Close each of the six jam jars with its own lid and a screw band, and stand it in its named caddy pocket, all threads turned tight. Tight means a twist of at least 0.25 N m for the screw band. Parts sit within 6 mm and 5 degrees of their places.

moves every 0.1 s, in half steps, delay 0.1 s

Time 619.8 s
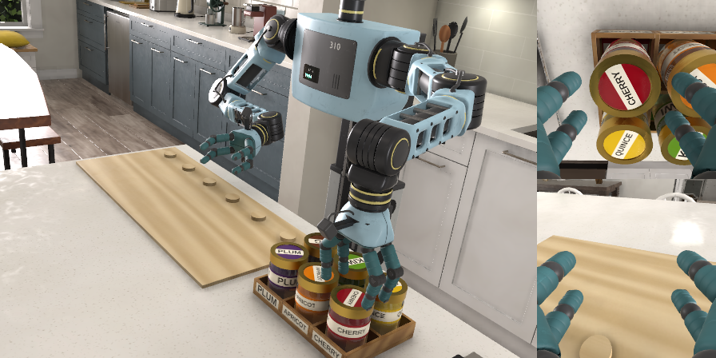C522 R479616559447516417416500554079t519452631i519548631m481548631r481453631e474606673 L542608430500600500439500579071t519544631i519457631m481457631r481543631e591551491

L516412607t500499500
L519422626
L519430632
L518434629
L515448605
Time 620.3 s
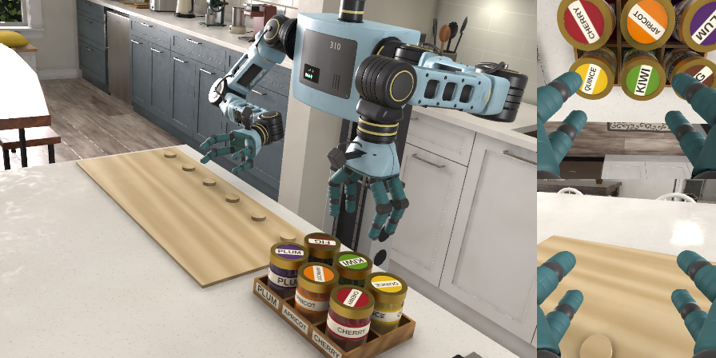C522 R479616559447516417416500554079t519452631i519548631m481548631r481453631e474606673 L545592450500600498439501579070t518543631i519457631m481457631r481543631e607549495

L509468564
hold
L501496509
R499500502
hold
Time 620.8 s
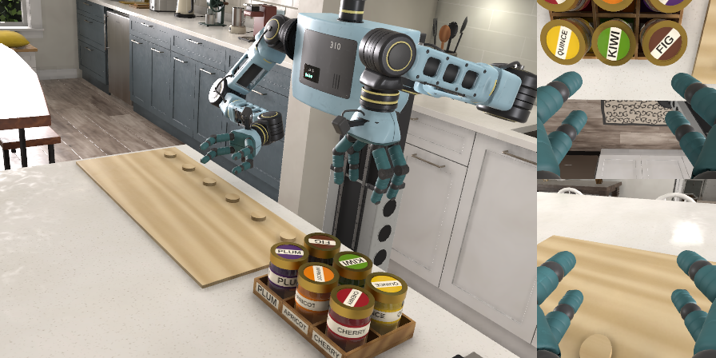C522 R479616559447516417416500554079t519452631i519548631m481548631r481453631e474606673 L547586463500600499439500579070t518543631i519457631m481457631r481543631e613549498

hold
hold
hold
L499498504
hold
hold
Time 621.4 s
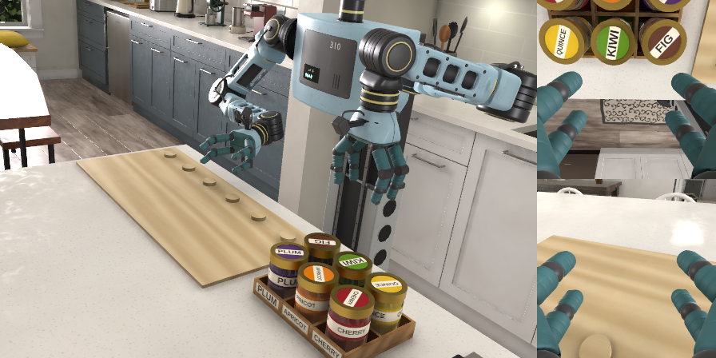C522 R479616559447516417416500554079t519452631i519548631m481548631r481453631e474606673 L547586463500600500439500579070t518543631i519457631m481457631r481543631e613549497

hold
hold
hold
hold
hold
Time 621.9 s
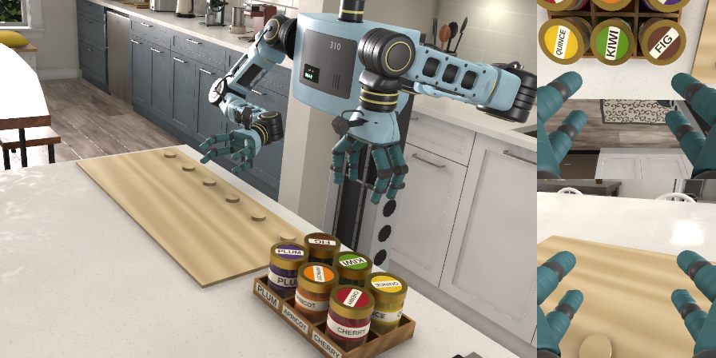C522 R479616559447516417416500554079t519452631i519548631m481548631r481453631e474606673 L547586463500600500439500579070t518543631i519457631m481457631r481543631e613549497

hold
hold
hold
hold
hold
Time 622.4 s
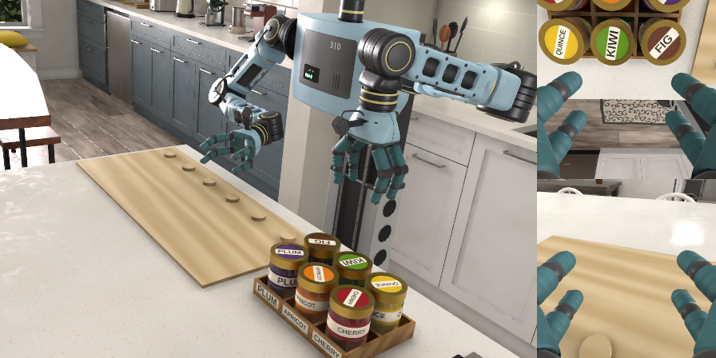C522 R479616559447516417416500554079t519452631i519548631m481548631r481453631e474606673 L547586463500600500439500579070t518543631i519457631m481457631r481543631e613549497

done
